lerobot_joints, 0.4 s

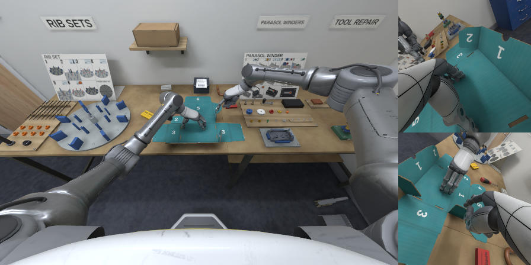R joints 78 48 -85 76 118 -50 -49, 725 -181 95, -1 -7 -100, 18 98 -7, 0, tips 27 85 102, 31 118 131, 6 44 71, -10 41 63. L joints 40 16 -28 84 64 -83 -48, 648 33 11, 2 -3 -100, -1 100 -3, 104, tips 9 11 132, 25 -112 135, 7 -113 135, -11 -113 131. Torso joints 695. Base. Head 0 52. Camera 129 -2 623, 62 0 -78, 0 -100 0
{"right_j1.pos": 78.3, "right_j2.pos": 48.1, "right_j3.pos": -85.0, "right_j4.pos": 75.5, "right_j5.pos": 118.0, "right_j6.pos": -50.0, "right_j7.pos": -49.4, "right_grip.pos": 0, "right_thumb_x.pos": 27.2, "right_thumb_y.pos": 85.0, "right_thumb_z.pos": 101.9, "right_index_x.pos": 31.2, "right_index_y.pos": 118.5, "right_index_z.pos": 130.8, "right_middle_x.pos": 5.6, "right_middle_y.pos": 43.6, "right_middle_z.pos": 70.6, "right_ring_x.pos": -10.4, "right_ring_y.pos": 41.1, "right_ring_z.pos": 63.1, "left_j1.pos": 40.3, "left_j2.pos": 16.2, "left_j3.pos": -27.7, "left_j4.pos": 84.0, "left_j5.pos": 63.5, "left_j6.pos": -82.7, "left_j7.pos": -47.5, "left_grip.pos": 100, "left_thumb_x.pos": 8.7, "left_thumb_y.pos": 10.8, "left_thumb_z.pos": 132.2, "left_index_x.pos": 24.9, "left_index_y.pos": -112.4, "left_index_z.pos": 134.9, "left_middle_x.pos": 6.5, "left_middle_y.pos": -112.7, "left_middle_z.pos": 135.2, "left_ring_x.pos": -11.4, "left_ring_y.pos": -113.3, "left_ring_z.pos": 131.3, "t1.pos": 695.4, "forward.pos": 0.0, "left.pos": 0.0, "turn_left.pos": 0.0, "pan.pos": 0.0, "tilt.pos": 51.6}

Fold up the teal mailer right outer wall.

{"right_j1.pos": 78.3, "right_j2.pos": 55.2, "right_j3.pos": -84.6, "right_j4.pos": 82.2, "right_j5.pos": 118.1, "right_j6.pos": -55.2, "right_j7.pos": -54.2, "right_grip.pos": 0, "right_thumb_x.pos": 27.2, "right_thumb_y.pos": 84.8, "right_thumb_z.pos": 102.0, "right_index_x.pos": 31.2, "right_index_y.pos": 118.6, "right_index_z.pos": 130.7, "right_middle_x.pos": 5.8, "right_middle_y.pos": 43.4, "right_middle_z.pos": 69.2, "right_ring_x.pos": -10.4, "right_ring_y.pos": 41.1, "right_ring_z.pos": 63.1, "left_j1.pos": 40.3, "left_j2.pos": 15.9, "left_j3.pos": -28.3, "left_j4.pos": 82.6, "left_j5.pos": 63.6, "left_j6.pos": -82.7, "left_j7.pos": -48.1, "left_grip.pos": 89, "left_thumb_x.pos": 9.7, "left_thumb_y.pos": 5.0, "left_thumb_z.pos": 133.6, "left_index_x.pos": 24.9, "left_index_y.pos": -112.4, "left_index_z.pos": 134.9, "left_middle_x.pos": 7.8, "left_middle_y.pos": -105.7, "left_middle_z.pos": 137.2, "left_ring_x.pos": -11.4, "left_ring_y.pos": -113.3, "left_ring_z.pos": 131.3, "t1.pos": 694.0, "forward.pos": 0.0, "left.pos": -0.1, "turn_left.pos": 0.0, "pan.pos": 0.1, "tilt.pos": 51.6}
